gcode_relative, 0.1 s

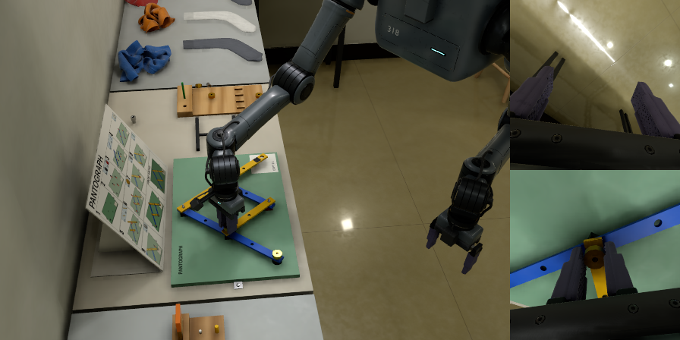R 560 -174 62, 0 0 -100, 5 -100 0, 25. L 242 308 128, 0 0 -100, 0 100 0, 94. Base. Camera 1176 670 1220, -48 -56 -67, -76 65 0

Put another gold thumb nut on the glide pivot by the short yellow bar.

T1 G91 G1 X-0.3 Y-0.4 Z0.0 A0.2 B0.1 C-12.0 S0.0
